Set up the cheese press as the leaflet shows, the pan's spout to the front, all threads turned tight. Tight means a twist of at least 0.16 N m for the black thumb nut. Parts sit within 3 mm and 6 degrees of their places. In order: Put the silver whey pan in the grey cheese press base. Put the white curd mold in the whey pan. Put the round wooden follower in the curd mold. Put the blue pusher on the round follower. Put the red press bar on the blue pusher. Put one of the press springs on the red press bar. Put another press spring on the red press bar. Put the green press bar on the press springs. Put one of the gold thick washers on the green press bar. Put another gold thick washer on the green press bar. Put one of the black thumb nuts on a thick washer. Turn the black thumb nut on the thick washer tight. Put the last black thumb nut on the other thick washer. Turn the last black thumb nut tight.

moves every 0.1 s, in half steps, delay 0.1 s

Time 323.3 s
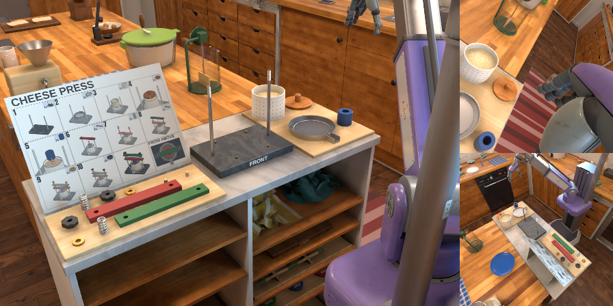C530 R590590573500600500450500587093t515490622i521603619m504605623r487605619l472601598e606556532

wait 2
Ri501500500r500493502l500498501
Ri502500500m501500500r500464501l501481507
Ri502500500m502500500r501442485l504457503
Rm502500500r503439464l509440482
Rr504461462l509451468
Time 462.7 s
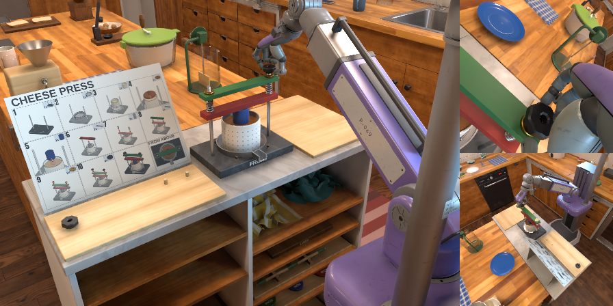C530 R525618561501600499427502568022t516519606i516577605m506535584r491531576l482531567e555580523

R502496502500416504500t501504498i501495500
R502496502500462502500t499500500i501495500
R502498500t499502500i500498500
R502498500498506500500t499505499i500496498m500499497r500499497l501500498
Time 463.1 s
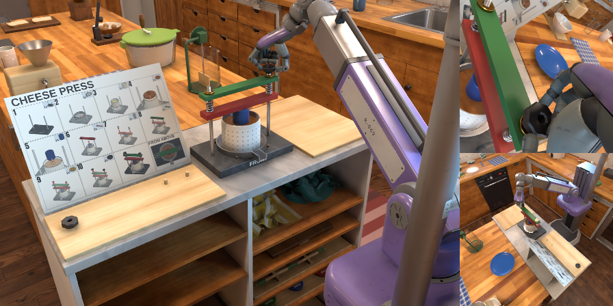C530 R525618562500600500403500526018t517522605i517573606m506536587r491532578l481532570e560579537

R502500498498550500500t501508498i501493497m500498496r500499496l502499496
R502500498500596500500t501508498m500498496r500499496
R502498496502624500500t501508498i501492498m500498496r500499496l502500496
R502498496502632500500m501498496r500499496l502500496
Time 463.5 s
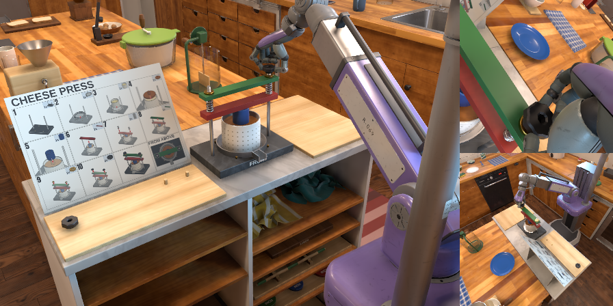C530 R525618562500600499421501562015t517523604i517572605m506534583r491531575l483531566e559580530

R502498496502634500500m501499496r500499496
R500498498502634500500i501492497m500499496r500499496l501499496
R500498498502634498500m500499496r500499496l500499496
R500498498502634498500t501506499i501494498l501500498
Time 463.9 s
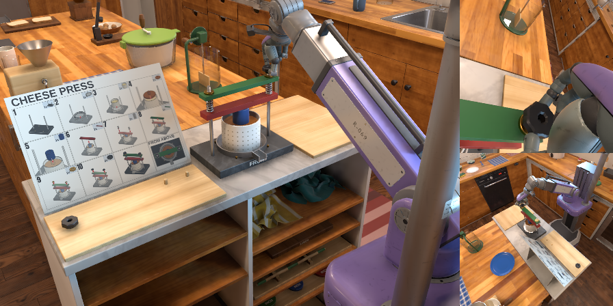C530 R525618561499600499498501600014t516524604i517572605m507533578r492529571l484531561e545580517

R498498498502634498500t500502500i500498500m500500501r500500501l500500501
R498498498502626498500t500499500i500501500m500501503
R500498498500586498500r500501502l500500502
R500498500500530498500t500499500i500501500l500501502
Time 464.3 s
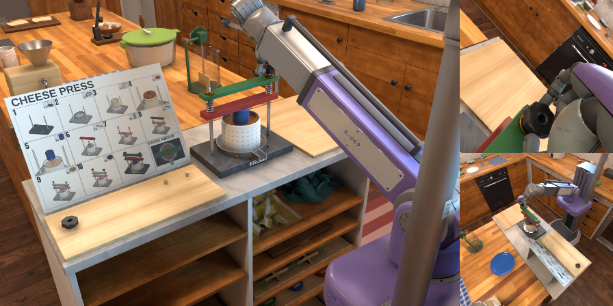C530 R525618561499600501574500568016t516523605i517574606m507533578r492529571l483530561e524579521

R502498500498460498500
R504498500498406498500t500497501i500502499
R506500499498374500500t500496501i500504499
R506498499500366502500t500497501
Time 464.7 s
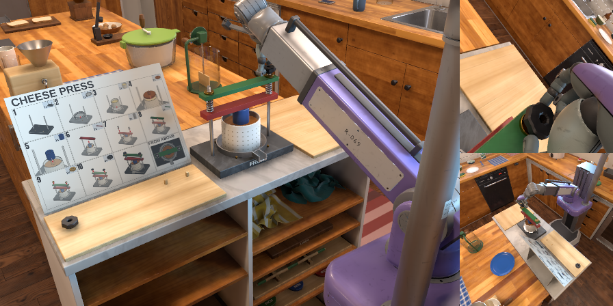C530 R525618561500600499549501587019t516521605i517576605m507533579r492530572l483531562e526579520

R504498500502366502500i500501500m500501502r500500502l500500502
R504498502502366502500m500502505r500501503l500500504
R502498502500364502500m500502506l499500505
R502498502500364504500t501502499i500499500m499502506r499501504l499501507
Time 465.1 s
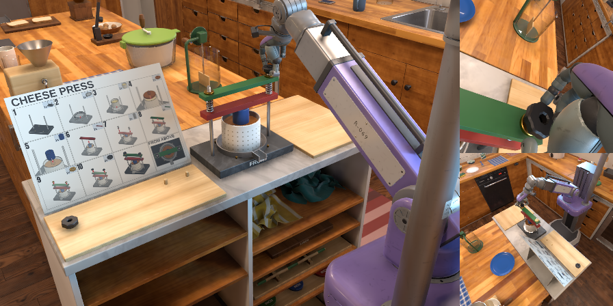C530 R525618561501600499464501593023t516519606i517578605m507534582r492530574l483531565e546580517

R502496504500366504500t501504498i500496500
R502496504500372504500t501504498i500495500
R502496504500414504500t500505499
R502498502498460502500t499500500i500495500
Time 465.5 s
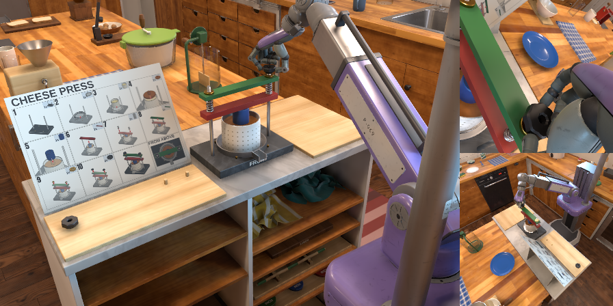C530 R525618562501600500406501534018t518522604i517574605m506536587r491531578l482532570e559579533

Rt499501500i500499500
R502498500498506500500t500504499i501496499m500500498r500499498l501500499
R502498498500550500500t500508498i501494498m501498496r501499496l501499497
R502498498500596500500t500509498i501493497m501498496l502499496
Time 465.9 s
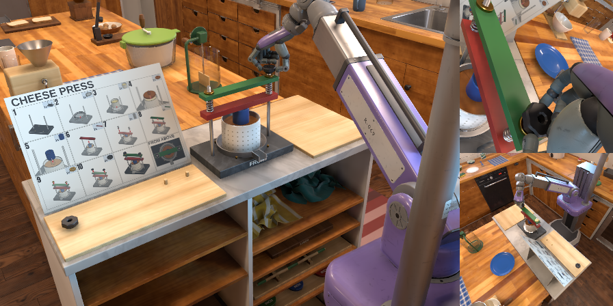C530 R525618562500600499404501530017t517523604i517573605m506536586r491531578l482532569e560579537

R502498496502626500500i501492497m501498496r500499496l502499496
R502498496502632500500t502508498m500498496r500499496l502500496
R502498498502634500500m500498496r500499496l501499496
R500498498502636500500m500499496r500499496l501499496
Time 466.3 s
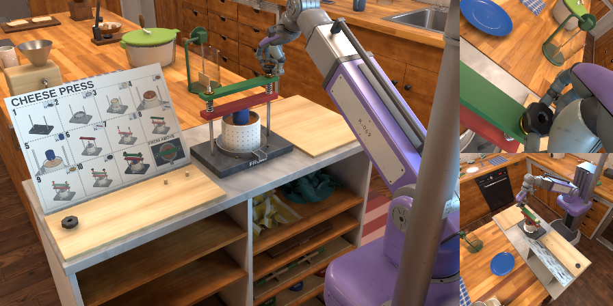C530 R525618561500600499455501589014t516524604i517573605m507533581r492530573l484531564e553580522

R500498498502636498500m500499496r500499496l500500497
R498498498502636498500t501506498i501494498
R498498498502636498500t500502500i500498500m500500501r500500501l500500501
R498498498502628498500t500499500i500501500m500500503l500500502
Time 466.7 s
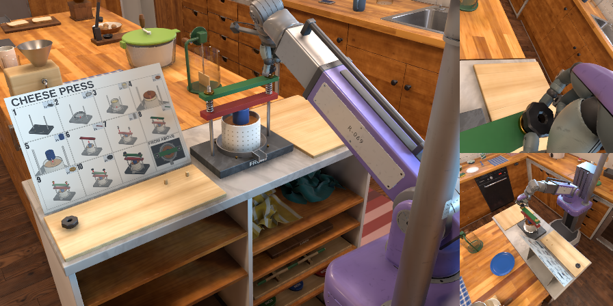C530 R525618561499600499541501591014t517524604i517573605m507532576r492529570l483530560e534580517

R498498498500586498500
R500498500500532498500t500499500i500500499
R504498500498460498500t500499501i500500499
R504498500498404498500t500497502i500502500
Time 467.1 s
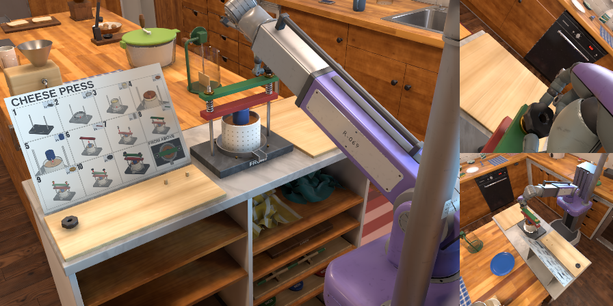C530 R524618561499600501577500564016t517522605i517575605m507532579r492529572l483530562e520579523

R506498499500374500500t500497502i500503500
R506498499500366502500i500503500
R504498500500366502500i500501500m500502502r500501502l500500503
R502498502502364502500t500499500m500503505r500501503l499501504
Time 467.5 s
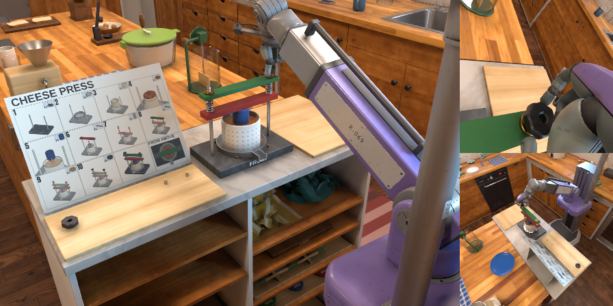C530 R525618561500600498507501600021t517519607i517578605m507532579r492529572l483530562e536580516

R502498502502364504500i499500500m500503505r500501503l499501505
R504498502500364504500t500502498i500499500m499503505r499502504l499502507
R502496504500364504500t500504498i500495501
R502496504500372504500t500504498i500495500
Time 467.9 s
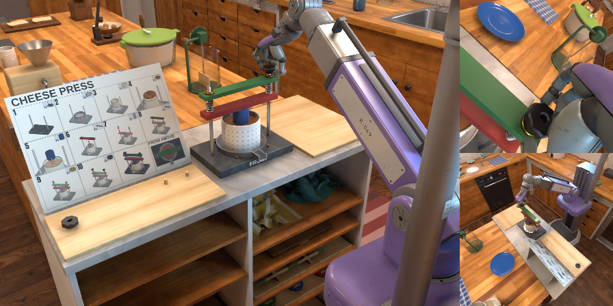C530 R525618561501600499427501568022t517520606i517577605m506535585r491531577l482531569e555580523

R502496504500414504500t500504499i500495500
Rt500501500i500499500
R502498500498490500500t500503500i501497499r500499498l501500500
Rt500506499i501494498m501498496r500499496l501499497
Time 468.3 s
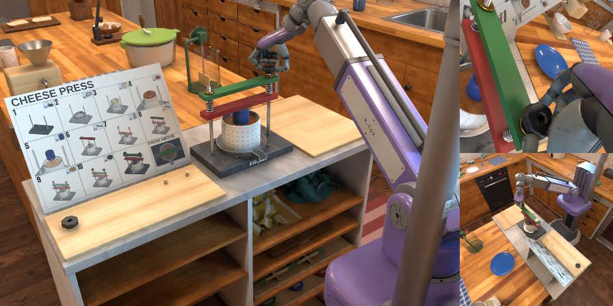C530 R525618562500600500403500526018t517522605i517574606m506536586r491532578l482532570e560579537

Rt500504499i501495498l502499496
Ri500496499m501498496r500499496l502499496
R502498498500526500500m500498496r500499496l502500496
R502500498500574500500m500498496r500499496l501500497
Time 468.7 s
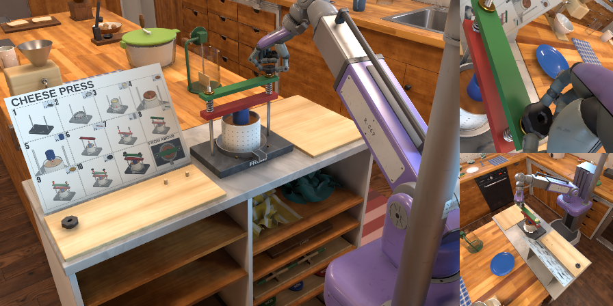C530 R525618562500600499404500526016t517523605i517573605m507534582r491531575l483531566e560579538

R502500496502614500500m500499496r500499496
R502500496502632500500m500500497r500499496l500500498
R502498496502634500500t501504499i501495499m500500497r500499496l500500498
R502498498502636500500t501505499i501494498m500500497r500499496l501500497
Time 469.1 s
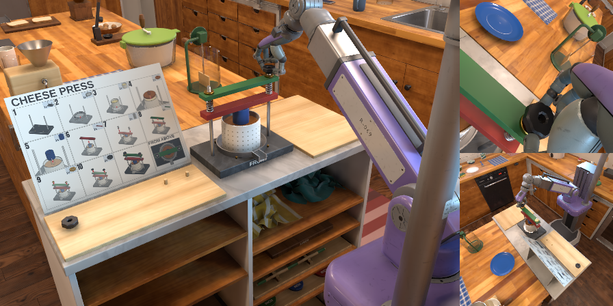C530 R525618562500600499446501584015t516523604i517573605m507533577r491530571l483531562e555580523

R500498498502634498500m500499496r500499496l501500497
R500498498502634498500t501506498i501493497m500500496r500500496
R500498498502636498500t500503499i500496499m500500499r500500499l500501500
R498498498502634498500t500499500i500501500m500500502r500500502l500500502
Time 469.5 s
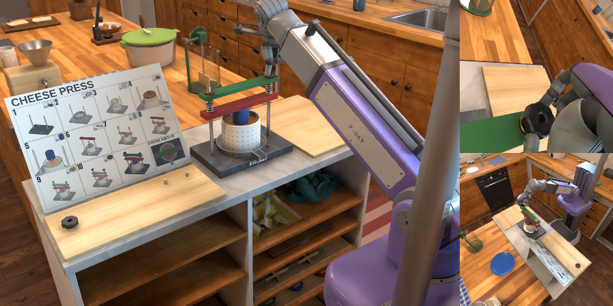C530 R525618561499600499531501595014t517523604i517572605m507532573r492529567l483530558e537580516

R498498498502608498500m500500503
R500498498500562498500i500501500
R502498498498496498500t500499501i500501500
R504498500498430498500t500499501
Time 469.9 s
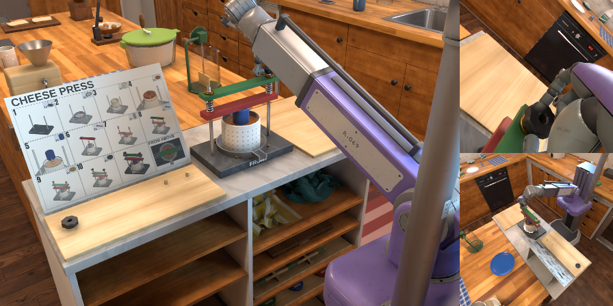C530 R525618561499600501579500562017t516522605i517575605m507532575r492529570l483530560e520579523

R506498499500386500500t499496502i499503500
R506500499500368500500
R504498500500366502500t500498501i500502500m500501503r500501502l500500502
R504498502500364502500m500502507r500501503l500501504
